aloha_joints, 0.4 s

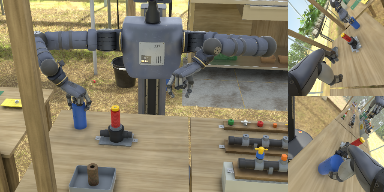R joints 101 85 -102 114 124 -70 -65, 389 -312 102, 0 0 -100, 4 100 0, 50, tips 15 13 124, 24 78 125, 5 78 125, -10 40 61, -21 40 55. L joints 106 58 -88 117 105 -53 -22, 488 123 235, 29 -7 -96, -22 97 -14, 46, tips 15 -16 124, 24 -77 125, 6 -78 126, -10 -40 66, -21 -39 60. Torso joints 649. Base. Camera 1762 42 930, -87 -4 -49, -5 100 0
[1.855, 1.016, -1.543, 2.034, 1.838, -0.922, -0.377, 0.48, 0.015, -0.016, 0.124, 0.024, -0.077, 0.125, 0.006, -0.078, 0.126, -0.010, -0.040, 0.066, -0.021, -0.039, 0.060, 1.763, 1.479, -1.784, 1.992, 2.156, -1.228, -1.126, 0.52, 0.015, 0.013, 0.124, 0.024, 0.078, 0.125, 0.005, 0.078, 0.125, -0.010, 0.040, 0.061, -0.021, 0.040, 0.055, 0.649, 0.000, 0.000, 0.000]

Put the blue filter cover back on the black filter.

[1.854, 1.016, -1.543, 2.034, 1.838, -0.922, -0.378, 0.48, 0.015, -0.017, 0.124, 0.024, -0.077, 0.125, 0.006, -0.078, 0.125, -0.010, -0.040, 0.066, -0.021, -0.039, 0.060, 1.785, 1.457, -1.751, 1.972, 2.192, -1.301, -1.151, 0.36, 0.017, 0.048, 0.115, 0.022, 0.059, 0.121, 0.005, 0.060, 0.120, -0.010, 0.041, 0.057, -0.021, 0.041, 0.053, 0.649, 0.000, 0.000, 0.000]
